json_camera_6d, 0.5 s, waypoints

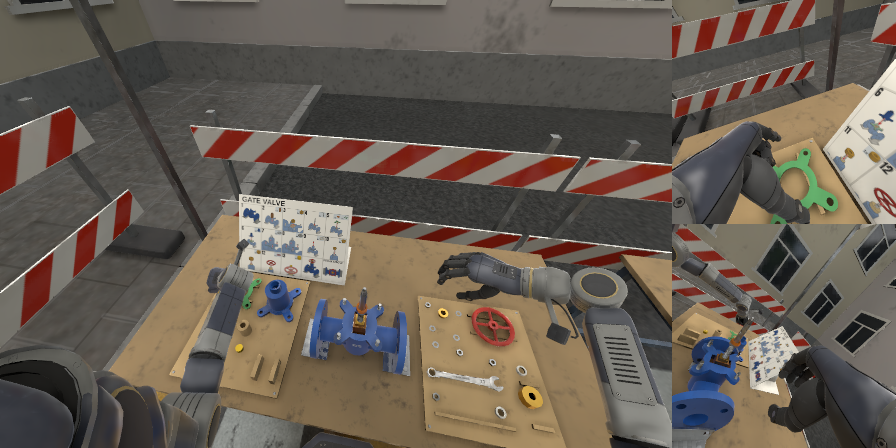R 271 147 596, -38 46 80, -75 -66 2, 40, tips 15 19 125, 21 74 126, 4 75 125, -12 75 122, -27 77 109. L -350 185 869, 7 34 94, 98 12 -12, 72, tips 15 12 123, 15 -106 124, 6 -44 74, -10 -40 66, -22 -39 59. Base. Camera 1568, 0 -71 -70
{"right": {"position": [0.271, 0.147, 0.596], "rotation": [-0.531, 0.597, -0.602, -0.755, -0.656, 0.016], "gripper": 0.040, "thumb": [0.015, 0.019, 0.125], "index": [0.021, 0.074, 0.126], "middle": [0.004, 0.075, 0.125], "ring": [-0.012, 0.075, 0.122], "little": [-0.027, 0.077, 0.109]}, "left": {"position": [-0.350, 0.185, 0.869], "rotation": [0.159, -0.933, 0.324, 0.985, 0.125, -0.123], "gripper": 0.072, "thumb": [0.015, 0.012, 0.123], "index": [0.015, -0.106, 0.124], "middle": [0.006, -0.044, 0.074], "ring": [-0.010, -0.040, 0.066], "little": [-0.022, -0.039, 0.059]}, "base": [0.000, 0.000, 0.000]}

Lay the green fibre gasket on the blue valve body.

{"right": {"position": [0.270, 0.179, 0.629], "rotation": [-0.531, 0.596, -0.602, -0.755, -0.656, 0.017], "gripper": 0.040, "thumb": [0.015, 0.019, 0.125], "index": [0.021, 0.074, 0.126], "middle": [0.004, 0.075, 0.125], "ring": [-0.012, 0.075, 0.122], "little": [-0.028, 0.077, 0.109]}, "left": {"position": [-0.349, 0.221, 0.905], "rotation": [0.158, -0.932, 0.325, 0.985, 0.124, -0.123], "gripper": 0.072, "thumb": [0.015, 0.012, 0.123], "index": [0.015, -0.106, 0.124], "middle": [0.006, -0.044, 0.074], "ring": [-0.010, -0.040, 0.065], "little": [-0.021, -0.039, 0.060]}, "base": [0.000, 0.000, 0.000]}
